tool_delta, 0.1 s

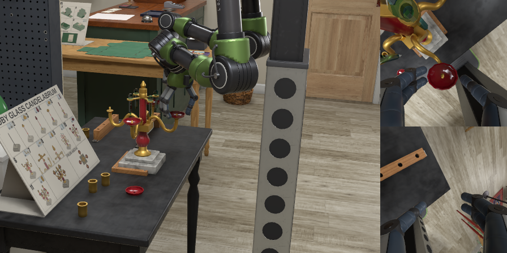R -30 530 2132, 30 88 37, 51 -47 71, 65, tips 0 -42 146, 12 40 146, -12 40 147. L -22 545 1775, -6 100 2, 85 4 52, 61, tips 0 40 145, 12 -39 147, -12 -39 146. Base. Camera 1491, 1 32 95, 100 -3 0

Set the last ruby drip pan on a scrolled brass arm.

R500500500500500500501t500499500i500500500m500500500 L500499489500500500503t500502500i500499500m500498500 B500500500
